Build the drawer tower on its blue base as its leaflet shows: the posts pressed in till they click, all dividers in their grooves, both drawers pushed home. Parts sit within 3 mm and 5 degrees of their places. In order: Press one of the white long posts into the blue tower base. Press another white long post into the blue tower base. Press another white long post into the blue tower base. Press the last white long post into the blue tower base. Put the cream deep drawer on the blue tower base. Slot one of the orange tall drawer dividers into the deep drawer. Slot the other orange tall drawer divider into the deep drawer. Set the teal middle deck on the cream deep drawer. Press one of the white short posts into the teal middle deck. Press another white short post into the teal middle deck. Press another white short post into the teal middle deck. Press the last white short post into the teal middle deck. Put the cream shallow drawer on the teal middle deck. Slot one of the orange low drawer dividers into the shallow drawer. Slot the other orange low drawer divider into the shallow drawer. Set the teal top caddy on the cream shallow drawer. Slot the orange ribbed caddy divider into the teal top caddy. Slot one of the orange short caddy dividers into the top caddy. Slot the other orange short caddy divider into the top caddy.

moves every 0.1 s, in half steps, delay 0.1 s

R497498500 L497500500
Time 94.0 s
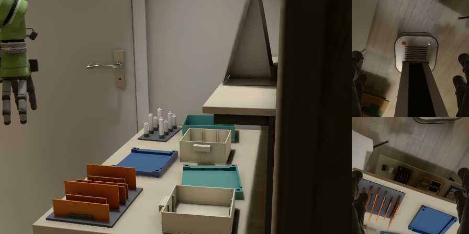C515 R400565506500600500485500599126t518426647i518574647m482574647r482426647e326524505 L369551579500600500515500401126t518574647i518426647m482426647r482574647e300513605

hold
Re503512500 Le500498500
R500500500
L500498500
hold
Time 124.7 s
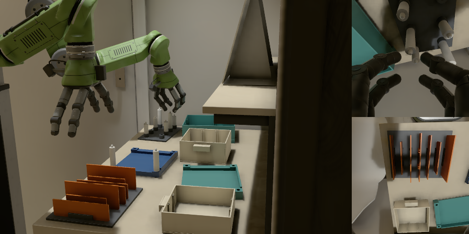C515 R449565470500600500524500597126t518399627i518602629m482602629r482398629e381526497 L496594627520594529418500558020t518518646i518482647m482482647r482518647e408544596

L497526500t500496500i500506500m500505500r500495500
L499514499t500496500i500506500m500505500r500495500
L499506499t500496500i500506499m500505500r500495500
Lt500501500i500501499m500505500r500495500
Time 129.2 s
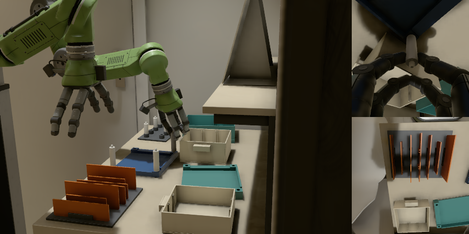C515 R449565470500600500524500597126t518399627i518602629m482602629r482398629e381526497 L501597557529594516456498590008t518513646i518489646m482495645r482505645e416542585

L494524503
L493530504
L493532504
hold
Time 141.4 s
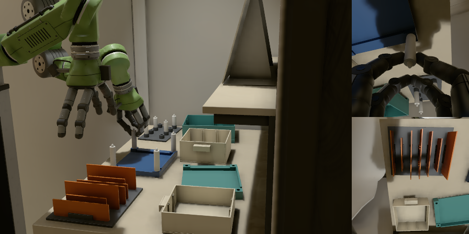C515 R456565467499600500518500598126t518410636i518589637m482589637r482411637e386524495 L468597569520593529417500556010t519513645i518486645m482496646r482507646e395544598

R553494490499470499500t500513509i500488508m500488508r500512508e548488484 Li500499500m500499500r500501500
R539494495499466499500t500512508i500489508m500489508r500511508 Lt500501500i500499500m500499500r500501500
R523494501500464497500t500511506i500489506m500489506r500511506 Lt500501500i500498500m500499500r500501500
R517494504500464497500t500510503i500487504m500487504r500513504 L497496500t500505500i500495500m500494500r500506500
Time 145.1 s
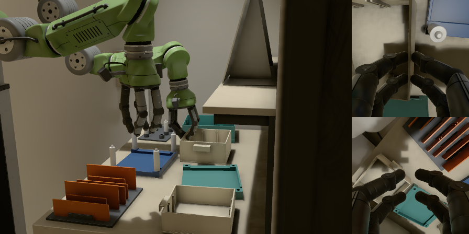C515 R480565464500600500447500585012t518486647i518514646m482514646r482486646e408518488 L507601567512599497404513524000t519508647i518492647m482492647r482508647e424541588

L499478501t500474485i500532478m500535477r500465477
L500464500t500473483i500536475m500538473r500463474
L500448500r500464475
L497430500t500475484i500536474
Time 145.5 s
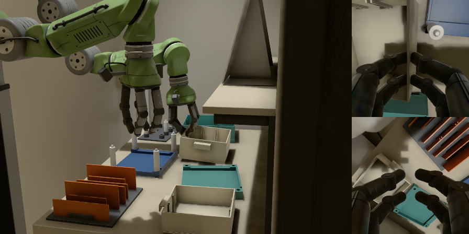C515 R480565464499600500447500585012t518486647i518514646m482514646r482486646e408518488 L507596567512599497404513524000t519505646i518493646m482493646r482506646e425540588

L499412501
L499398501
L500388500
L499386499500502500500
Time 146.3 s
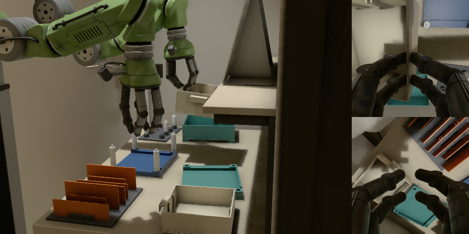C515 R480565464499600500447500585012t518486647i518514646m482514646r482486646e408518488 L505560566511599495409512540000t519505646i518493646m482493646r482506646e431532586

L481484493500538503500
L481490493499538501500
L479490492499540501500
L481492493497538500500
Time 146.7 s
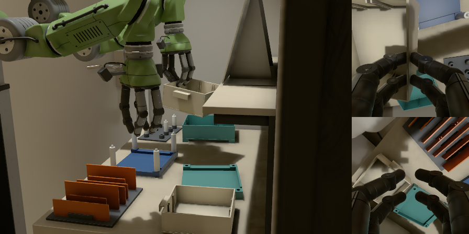C515 R480565464499600500447500585012t518486647i518514646m482514646r482486646e408518488 L501557564507599492424511564000t519505646i518493646m482493646r482506646e429529587

L481494493496538501500
L481496493496538501500
L481496493496538501500
L481496493496538498500
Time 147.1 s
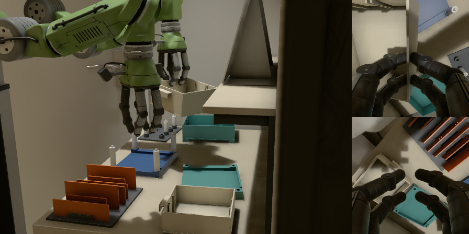C515 R480565464499600500447500585012t518486647i518514646m482514646r482486646e408518488 L497557563504599488442512580000t519505646i518493646m482493646r482506646e427527588

L481498493494538500500
L479500492494538500500
L481500493494538500500
L481502493496538498500
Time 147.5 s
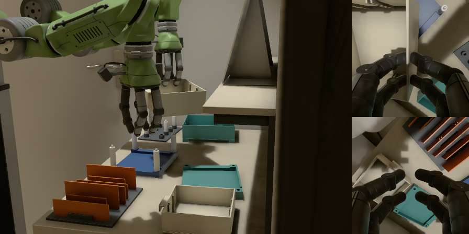C515 R480565464499600500447500585012t518486647i518514646m482514646r482486646e408518488 L493557561500599485466515593000t519505646i518493646m482493646r482506646e424526588

L481504493494538497500
L479506492493536498500
L479506492493536498500
L481508493493538498500t500476485i500537473r500466476
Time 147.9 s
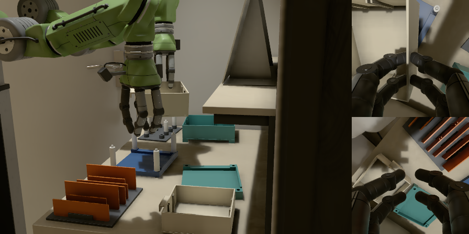C515 R480565464499600500447500585012t518486647i518514646m482514646r482486646e408518488 L490558559497598481493518598000t519505646i518493646m482493646r482506646e422525589

L481512493492538497500
L481518493492538497500
L483536493493530498500
L489564497496520498500
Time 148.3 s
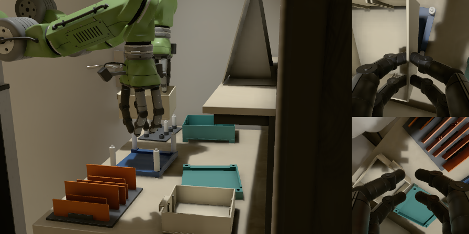C515 R480565464500600500447500585012t518486647i518514646m482514646r482486646e408518488 L486562557494597478521523595000t519505646i518493646m482493646r482506645e419528589

L493574498496510498500
L497562500
L499538501
L497516503
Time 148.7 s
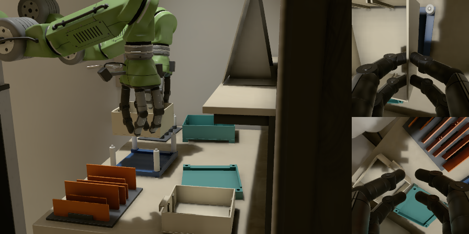C515 R480565464500600500447500585012t518486647i518514646m482514646r482486646e408518488 L485577557492597477527525593000t519505646i518493646m482493646r482506645e417534590

L496500501500500500500
L497498500
hold
L499498501
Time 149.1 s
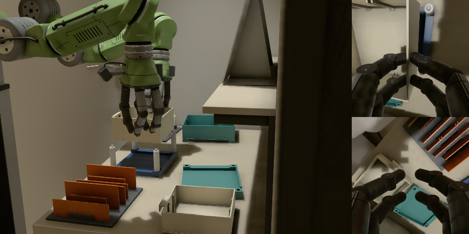C515 R480565464500600500447500585012t518486647i518514646m482514646r482486646e408518488 L485577557493597477528524593000t519505646i518493646m482493646r482506645e417534590

L494502503
L490512504497504500500
L490522504500504500500
L493532501504502499500
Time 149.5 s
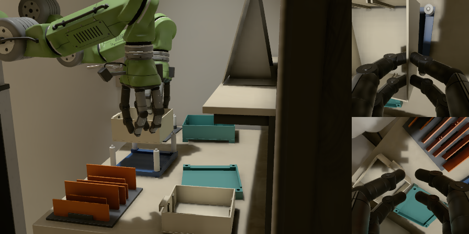C515 R480565464499600500447500585012t518486647i518514646m482514646r482486646e408518488 L484580557492597477529524593000t519505646i518493646m482493646r482506645e415535591

L497538497506500497500
L499544499
L499544501
L499544501i500537472r500466477
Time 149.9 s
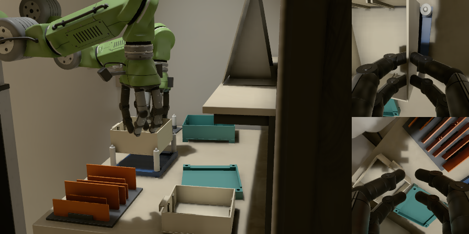C515 R480565464500600500447500585012t518486647i518514646m482514646r482486646e408518488 L484588557493598480530521593000t519505646i518493646m482493646r482506645e414537590

L497534500
L496516501
hold
hold
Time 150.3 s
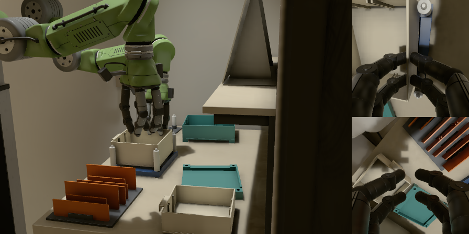C515 R480565464500600500447500585012t518486647i518514646m482514646r482486646e408518488 L484594557493598480529521593000t519505646i518493646m482493646r482506645e413538591

hold
L499504501
L499508501
L499506499
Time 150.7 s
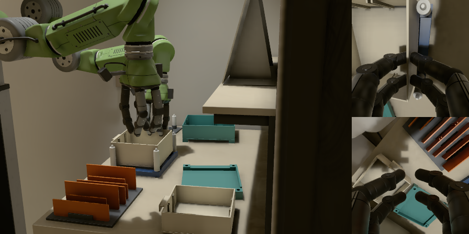C515 R480565464499600500447500585012t518486647i518514646m482514646r482486646e408518488 L483596557493598480529521593000t519505646i518493646m482493646r482506645e413538591

L497502497
L499504499499502501500
L499510501496502501500
L501514504494500503500
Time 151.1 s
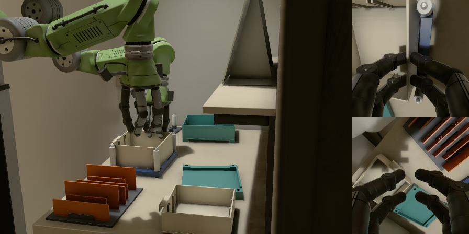C515 R480565464500600500447500585012t518486647i518514646m482514646r482486646e408518488 L484597556493597479530522593000t519505646i518493646m482493646r482506645e414539591

L503514506494500503500t500477486i500538471
L506508503
L507502499
hold
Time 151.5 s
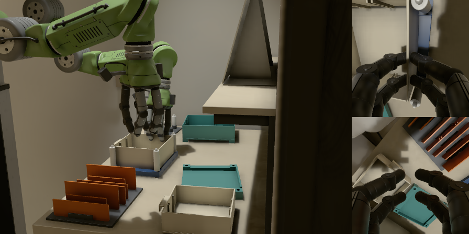C515 R480565464500600500447500585012t518486647i518514646m482514646r482486646e408518488 L485599557492597477530525592000t519505646i518493646m482493646r482506645e415539591

hold
hold
R497502503500494500500 Lt500488494i500522488m500521489r500482491
R495504507500486500500 Lt500501500i500501500m500501500r500499500
R492508512500476500500 Li500499500m500499500r500501500
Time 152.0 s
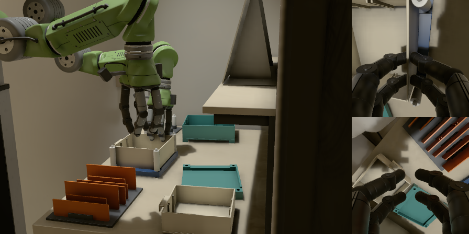C515 R480565465499600500443500582012t518486647i518514646m482514646r482486646e408518488 L485599557492597477530525592000t519506646i518492647m482492647r482507646e415539590

R489510515501468499500 Lt500501500i500499500m500499500r500501500
R488512519501464499500 Lt500501499i500499499m500499499r500501499
R488514519500462500500 Lt500502499i500498499m500498499r500502499
R488514519500460500500 L499494501t500508500i500494499m500493499r500507500
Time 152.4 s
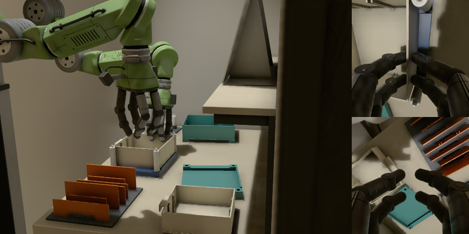C515 R478568469500600500424500565012t518486647i518514646m482514646r482486646e405519490 L485599557492597477530525592003t519508645i518489646m482490647r482509645e415539591

R486514521500460500500 L499484501i500494500m500494500r500508501
R486514521499460499500 L499472501t500505501i500496500r500506501
R485514519500460500500 L498464504501498499500t500504501i500497501m500497501r500504501
R486512518500460500500 L495468524504492499500t500506500i500494500m500494500r500506500
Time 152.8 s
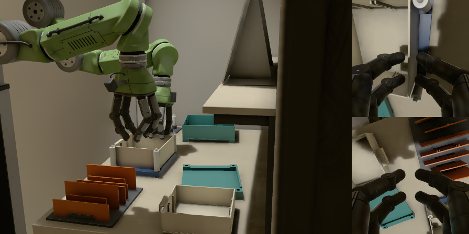C515 R476571472500600500410500543012t518486647i518514646m482514646r482486646e401520492 L485595557492597477530525592015t519515646i518484646m482485646r482515646e415538591

R488514519500460500500 L489478550507486502500t500506500r500506500
R486516521500460500500 L485488576510480502500i500496500r500504500
R486514521500462500500 L484494593514476501500
R486514521500462500500 L482500600517474501500
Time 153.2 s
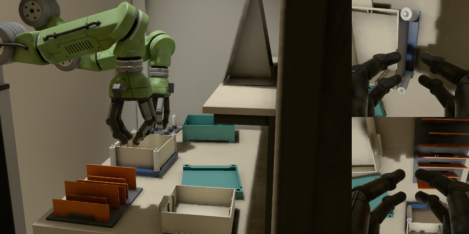C515 R473574476500600500401500514012t518486647i518514646m482514646r482486646e398521494 L483591569494598481519519596027t519522646i518479646m482479646r482521646e410538593

R488514519501460499500 L481504601516474499500
R488514519501460499500 L481506601516474499500
R488514516500460500500 L482506600516474499500
R486516518500460500500 L484508595516474497500
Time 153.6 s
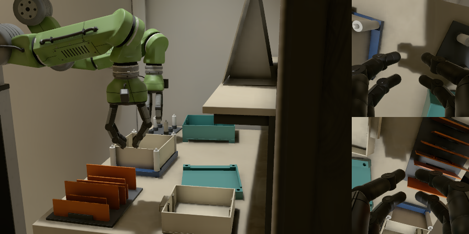C515 R471578480500600500401500485012t518486647i518514646m482514646r482486646e395521495 L479592591497600491500509600027t519522646i518479646m482479646r482521646e404538595

R488516519500460500500 L483510588514476498500
R486514521500462500500 L487508566511482498500
R486514518500462500500 L492504545509488498500
R486516518501460499500 L493502522
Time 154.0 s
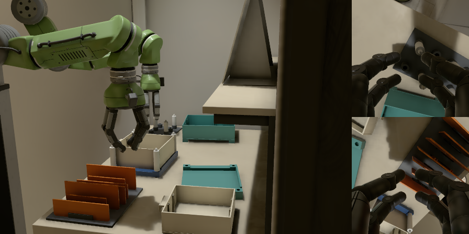C515 R468581485500600500411500454012t518486647i518514646m482514646r482486646e392522496 L477594608500600499484501599027t519522646i518479646m482479646r482521646e401539595

R488516519501460499500
R486516518500460500500
R486516518500462500500 L500500500
R488516519500462500500
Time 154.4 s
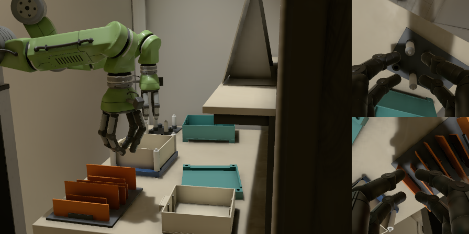C515 R466585488500600500426500432012t518486647i518514646m482514646r482486646e389523497 L476594609500600500483500599027t519522646i518479646m482479646r482521646e401539595

R488516519500460500500
R486518518500460500500
R485518519501460499500
R486518518501462499500
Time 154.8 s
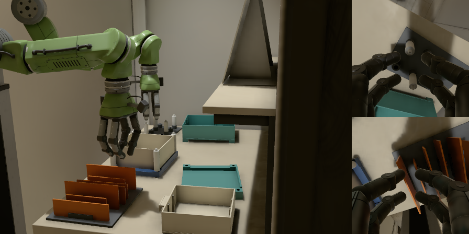C515 R464588492500600500449500414012t518486647i518514646m482514646r482486646e386523498 L476594609500600500483500599027t519522646i518479646m482479646r482521646e401539595

R488518516500464500500
R491518514500470500500
R492516510500480500500
R494508505501490499500
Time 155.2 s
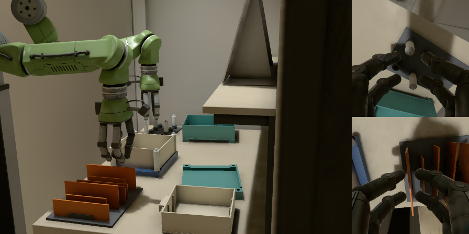C515 R462593496500600500472500404012t518486647i518514646m482514646r482486646e385524498 L476594609500600500483500599027t519522646i518479646m482479646r482521646e401539595

hold
hold
hold
hold
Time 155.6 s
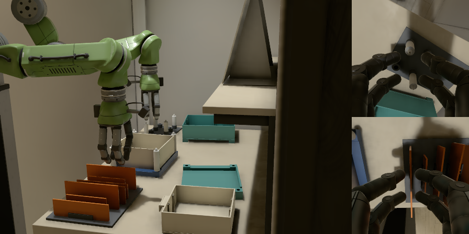C515 R461593496500600501474501403012t518486647i518514646m482514646r482486646e384524498 L476594609500600500483500599027t519522646i518479646m482479646r482521646e401539595

hold
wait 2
R497514500
R496528498 L497498500
R496534498
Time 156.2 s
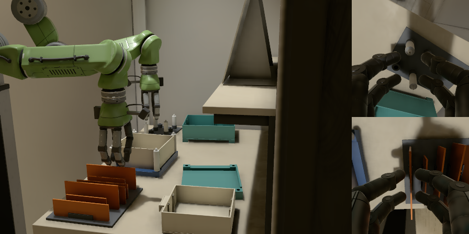C515 R461597496500600501474501403012t518486647i518514646m482514646r482486646e384525498 L476594609500600500483500599027t519522646i518479646m482479646r482521646e401539595

R499528499499500499500t500503500i500498500m500498500r500502500
R499522501t500505500i500496500m500496500r500504500
R499514501t500505500i500496500m500496500r500504500
R497506500500500500500t500505500i500496500m500496500r500504500
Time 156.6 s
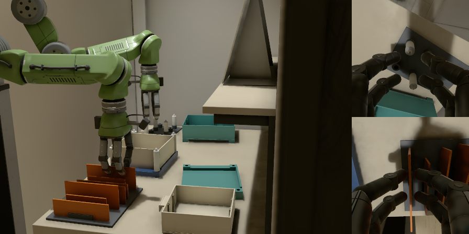C515 R461602496500600500474500403004t518491647i518511646m482511646r482489646e385527498 L476594609500600500483500599027t519522646i518479646m482479646r482521646e401539595

Rt500505500i500496500m500496500r500504500
Rt500504500i500496500m500496500r500504500
Rt500500499i500501500m500500501r500505500
Rt500505497i500493497m500493497r500506497
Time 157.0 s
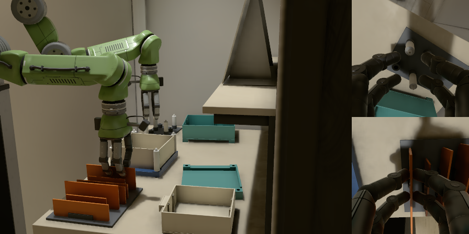C515 R461601496500600500474500403001t518493647i518510647m482510647r482493647e385527498 L476594609500600500483500599027t519522646i518479646m482479646r482521646e401539595

R499496501t500516491i500478488m500478488r500519489
R499490501t500524486i500466478m500466477r500531479
R497480500t500526484i500463475m500463475r500534476
R497470500m500464475e499484501 Le500502500
